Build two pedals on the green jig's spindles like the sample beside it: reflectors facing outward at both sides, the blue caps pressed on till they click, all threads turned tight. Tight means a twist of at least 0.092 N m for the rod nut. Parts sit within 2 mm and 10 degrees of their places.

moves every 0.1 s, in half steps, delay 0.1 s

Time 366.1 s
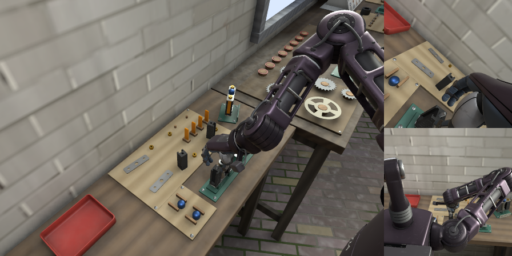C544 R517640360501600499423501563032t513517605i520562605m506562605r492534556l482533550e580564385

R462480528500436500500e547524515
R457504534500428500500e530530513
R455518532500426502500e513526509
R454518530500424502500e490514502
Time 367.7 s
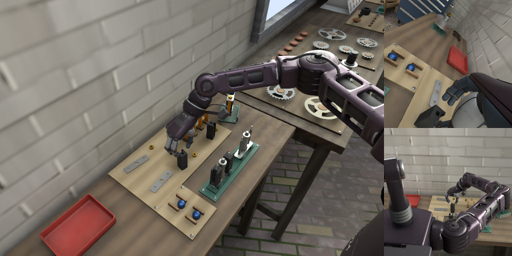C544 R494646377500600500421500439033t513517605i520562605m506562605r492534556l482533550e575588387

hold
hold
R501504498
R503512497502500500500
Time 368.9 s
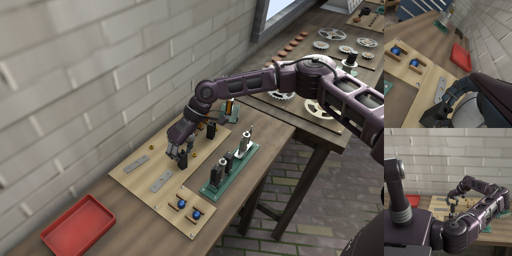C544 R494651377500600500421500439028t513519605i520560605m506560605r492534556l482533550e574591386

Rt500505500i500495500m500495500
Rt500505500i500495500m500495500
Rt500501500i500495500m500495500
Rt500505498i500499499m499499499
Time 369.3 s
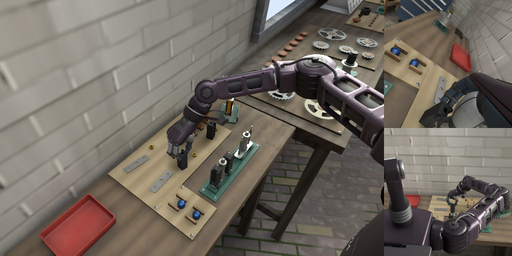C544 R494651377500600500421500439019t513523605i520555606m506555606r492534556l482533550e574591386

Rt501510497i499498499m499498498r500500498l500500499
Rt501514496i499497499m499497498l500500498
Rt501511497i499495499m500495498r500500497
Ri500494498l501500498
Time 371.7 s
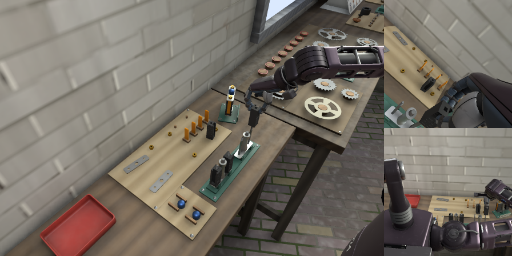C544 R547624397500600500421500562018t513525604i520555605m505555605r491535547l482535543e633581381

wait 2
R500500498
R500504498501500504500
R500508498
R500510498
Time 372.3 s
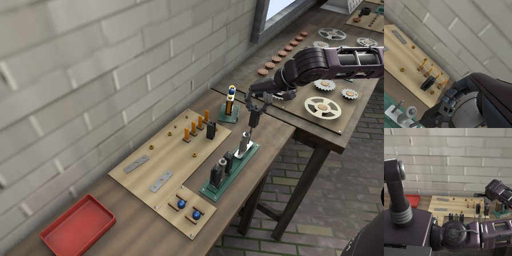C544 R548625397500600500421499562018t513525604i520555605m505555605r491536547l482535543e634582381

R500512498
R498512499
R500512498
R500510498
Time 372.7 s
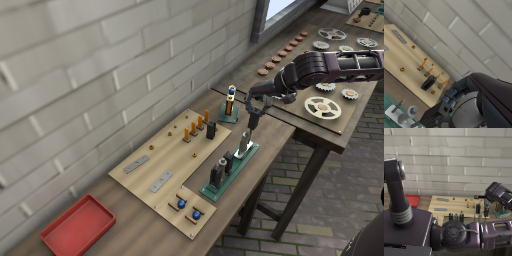C544 R548627397498600501421498562018t513525604i520555605m505555605r491536547l482535543e634583380

R500512498
R500512498
R500512498
hold
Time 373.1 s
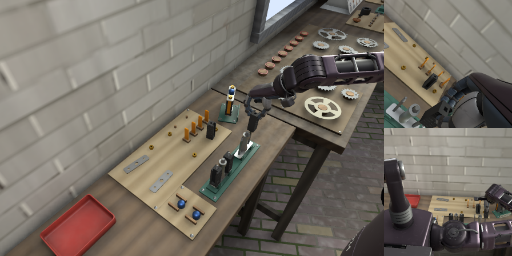C544 R548630397499600501421499562018t513525604i520555605m505555605r491536547l482535543e634583380

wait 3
R498500499
hold
R497500497
hold
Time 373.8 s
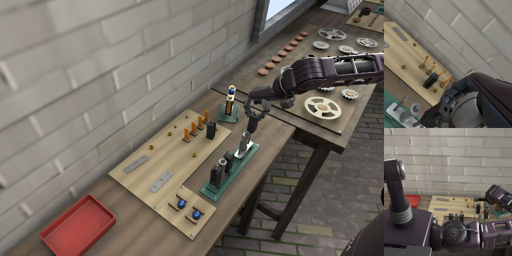C544 R548631397498600500421498562018t513525604i520555605m505555605r491536547l482535543e634583380

hold
hold
R500522498
R500544498
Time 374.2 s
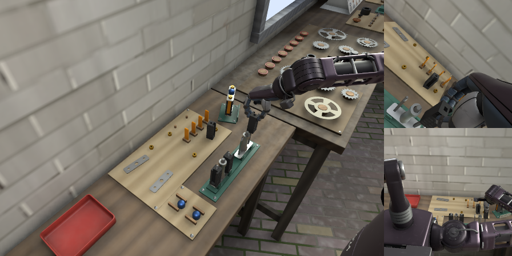C544 R547631397498600501421499562018t513525604i520555605m505555605r491536547l482535543e634583381

R500558498
R498558499t500509497i499494498
R500548498
R500534498t500507498i499495499m500496499
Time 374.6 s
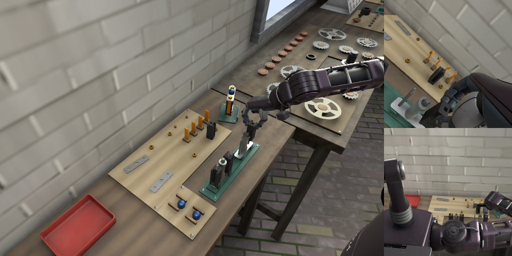C544 R547641397499600501421499562018t513525604i520555605m505555605r491536547l482535543e633585381

R500518498499498502500t500503500i500499500m500499500
Rt501499500i500502500m500501500
R500500498500500500500t501498500i500504500m500504500
Rt501496500i500506500m500505500
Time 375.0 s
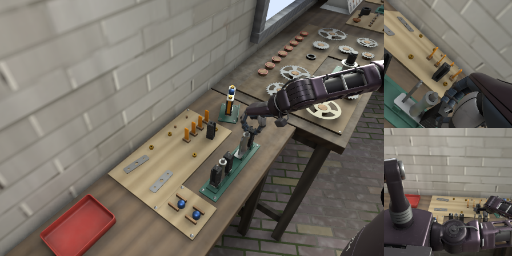C544 R547646397498600500421498561020t512523605i520555605m506556605r491536547l482535543e633585381

hold
Rt500496500i500502500r500500501l500499502
Rr500499503
Rr500498506l500498505
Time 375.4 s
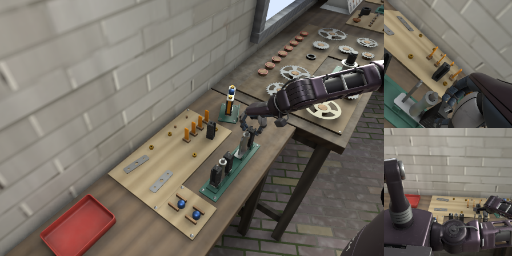C544 R547646397498600500421498561028t513520605i520561605m506560605r491536547l482535543e632585382

Rl500500503
Rl500500502
Rr500500502l501500501
Rr500500502l500500501
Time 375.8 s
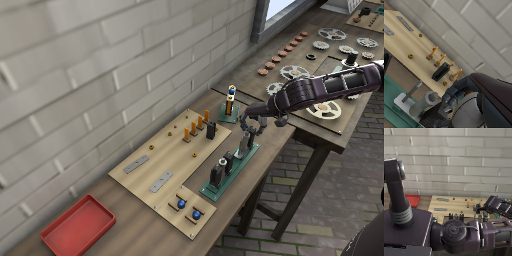C544 R547646397498600500421498561030t513518604i520561605m506561605r492534553l482533547e632585382

Rl500500501
R500482498t500498500i500501500m500502500r500500502l500500501
R498450499500498500500l501500501
R488432501500484500500m500501500
R475438506500462500500l500500501
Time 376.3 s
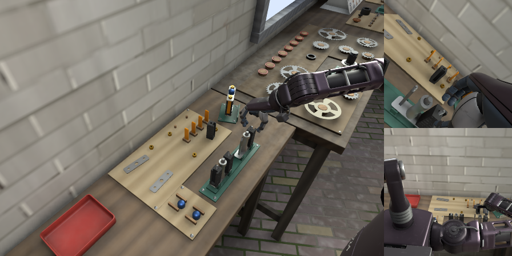C544 R547640397498600500420498560033t513517604i520562605m506562605r492534555l482533549e633585381

R462464512500444498500
R453490516500434498500
R449508519502428500500e446482522
R449514519502428500500e436482523
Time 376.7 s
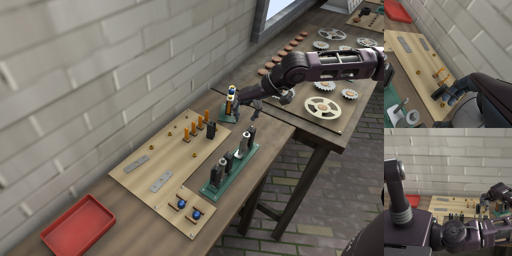C544 R540634400499600499403500526033t513516604i520562605m506562605r492534555l482533549e629582383

R451514517502428500500
R451512517502428500500
R451512517500426500500
R452512514500426500500
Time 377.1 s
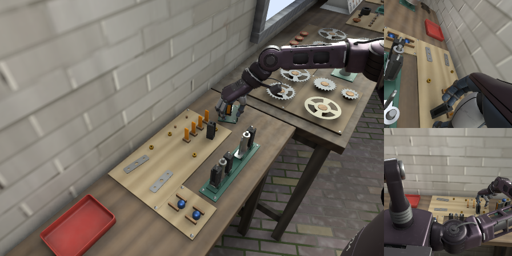C544 R530637404501600500403500476033t513516604i520562605m506562605r492534555l482533549e614580388

R450512515500426502500
R451514517502426501500
R458522513502438501500
R471536507502456501500e408526487
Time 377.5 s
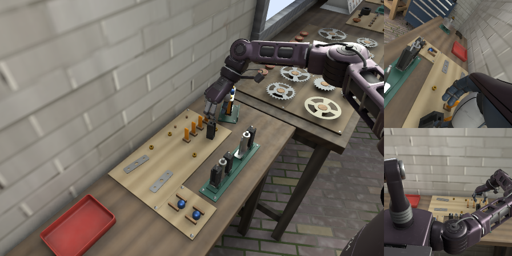C544 R520640408500600500427500432033t513516604i520562605m506562605r492534555l482533549e592585390

R485536506502474500500
R496520501
hold
hold
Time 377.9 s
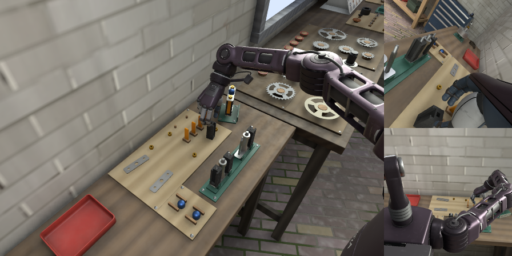C544 R517646409500600500439500421033t513516604i520562605m506562605r492534555l482533549e578589388

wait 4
R501498498
hold
R501498498
hold
hold
R501504496
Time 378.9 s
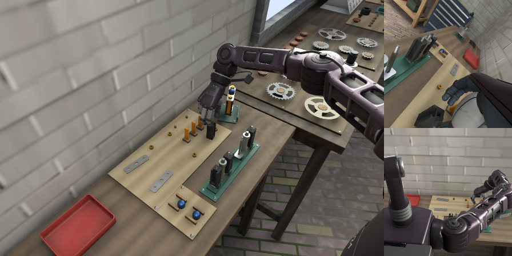C544 R517645409500600500438500421033t513516604i520562605m506562605r492534555l482533549e579589388

R501512496500498500500
R500522498
R500528498
R499520496
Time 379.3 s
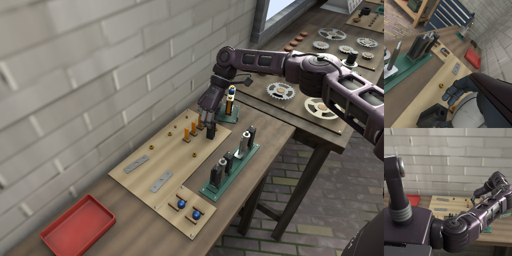C544 R517649409500600500439500421033t513516604i520562605m506562605r492534555l482533549e578590387

R501508496
hold
Rt500505500i500495500m500495500l501499501
hold
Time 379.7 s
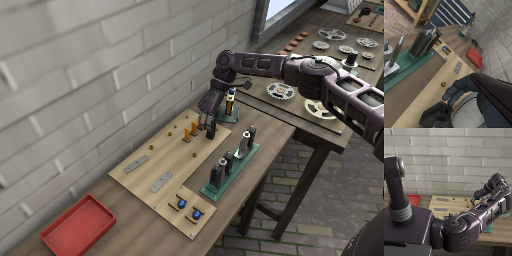C544 R517651409500600500439500421033t513517604i520562605m506562605r492534555l482533550e577592387

Rt500505500i500495500m500495500
Rt500504500i500495500m500495500
Rt500504500i500495500m500495500
Rt500502500i500495500m500499500
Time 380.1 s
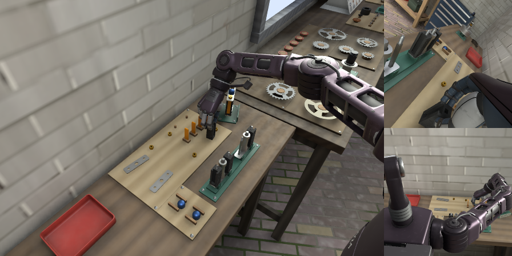C544 R517651409500600500439500421021t513522605i520555605m506556606r492534556l482532550e577592387

Rt500499500i500495500
Rt500504499i500499499m500497499l500500499
Rt501510497i499498498m499495498r500500498l500500498
Rt501513497i499497499m499494498
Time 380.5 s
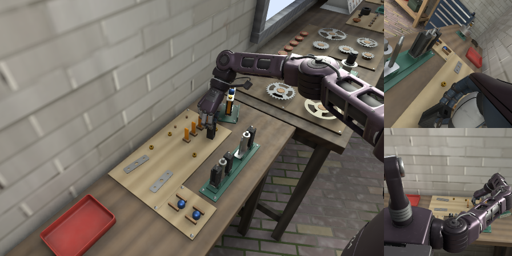C544 R517651409500600500439500421020t513521605i520552605m506555605r492534556l482532550e577592387

Ri499496499r500500497l501500498
Rt500510498i499495499l501501498
Rr500500498
Rr500500498l500500498
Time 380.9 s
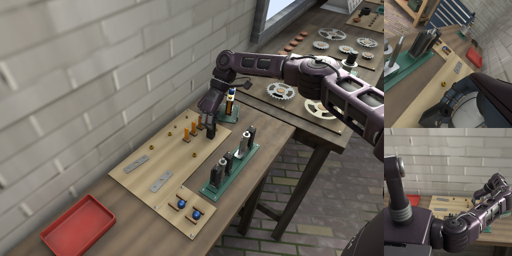C544 R517651409500600500439500421018t513523604i519553605m505554605r492534552l483533547e577592387

Rr500500498l500500498
hold
R501482496500504502500r500500498l500500498
R504450493500512502500
R513434486500528500500
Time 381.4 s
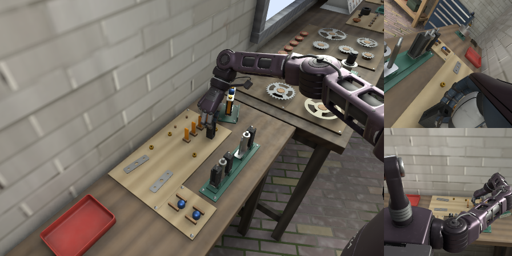C544 R517649409500600500438500422018t513523604i519553605m505554605r492533550l482533545e578592387

R524440473500550498500r500501498l500501499e600454518
R532456463500566500500e616456509
R533462460500572500500
R531462459500572500500
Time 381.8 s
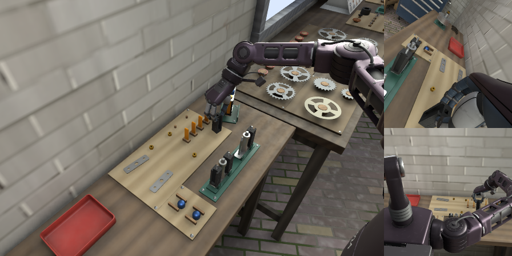C544 R522638404500600501414501448018t513523604i519553605m505554605r492534548l482534543e596583390

R531462459498574500500
R530464457498574500500
R530464457498572500500t499510497r500501499l500501499
R531464459498572500500
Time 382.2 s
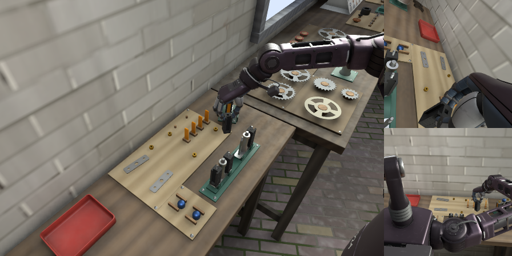C544 R528631397501600501400501496018t513523604i519553605m505554605r492534548l482534543e614577388

R531464461498574500500
R529464461498576500500e527490491
R528462464500576500500e509484496
R525478469500566500500e498484499
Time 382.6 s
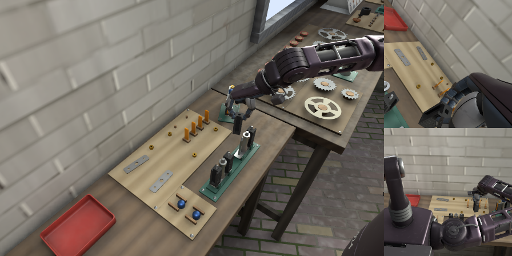C544 R535624389500600500411500545018t512523604i519553605m505554605r492535547l482535542e622575385

R517504477500546500500
R509520485500528500500
hold
hold
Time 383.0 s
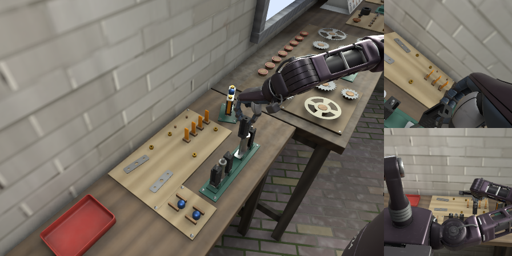C544 R538624385499600500428499569018t512523604i519553605m505554605r492535547l482535542e621573386

hold
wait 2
R500502498
R499502496500500498500
hold
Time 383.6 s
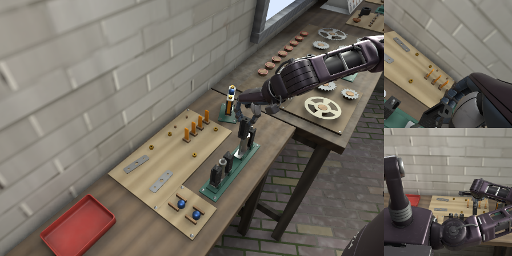C544 R538625385500600500428500569018t512523604i519553605m505554605r492535547l482535542e621573386

hold
hold
R500500498502502501500
R498502499
R498506499503502503500
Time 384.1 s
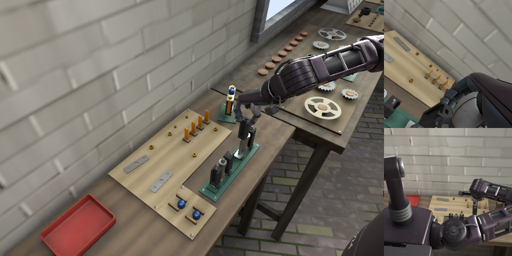C544 R538625385500600500428500569018t512523604i519553605m505554605r492535547l482535542e620573386

R498508499502502501500
R500510498
R500512498
R499512496
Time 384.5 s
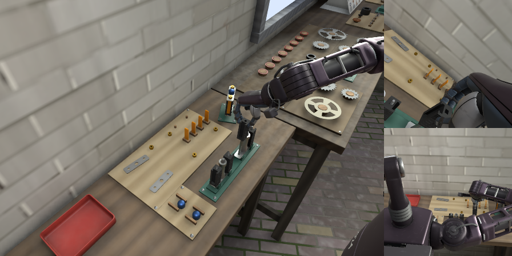C544 R537626385499600502429498570018t512523604i519553605m505554605r492535547l482535542e620574386

R500512498
R500512498
R500512498
R500510498
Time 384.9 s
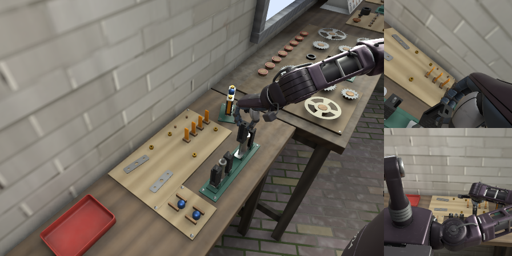C544 R538629385499600502429498570018t512523604i519553605m505554605r492535547l482535542e620575386

R500506498
hold
hold
R499500496
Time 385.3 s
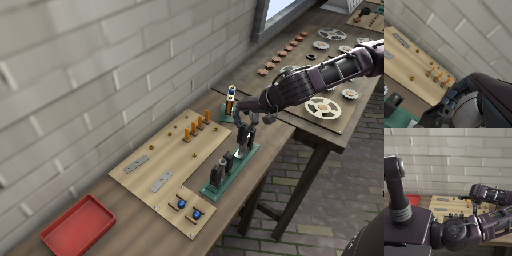C544 R538631385499600502429498570018t512523604i519553605m505554605r492535547l482535542e619576386

hold
hold
R500522498t501509498i500495498r499501500
R500544498
